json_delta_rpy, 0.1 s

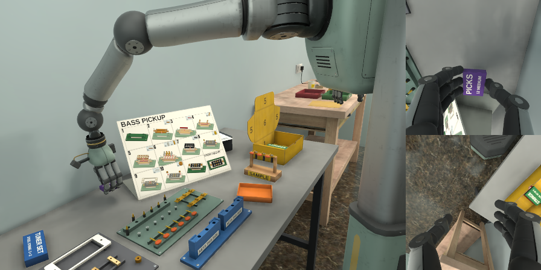R 526 -302 256, 0 0 -100, 9 100 0, 79, tips 0 -49 145, 23 48 147, 0 48 147, -23 48 147. L 318 731 71, 5 -8 -100, 81 58 -1, 39, tips 0 30 145, 23 -27 147, 0 -27 146, -23 -26 147. Base. Camera -596 543 516, 94 -15 -31, -17 -98 -4

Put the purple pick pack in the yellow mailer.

{"right": {"position": {"x": -0.4, "y": 0.2, "z": 0.3}, "grip": 0.64}, "left": {"position": {"x": -18.1, "y": -15.7, "z": 13.5}, "rotation": {"roll": -0.1, "pitch": 0.2, "yaw": 2.3}, "grip": 0.19}}
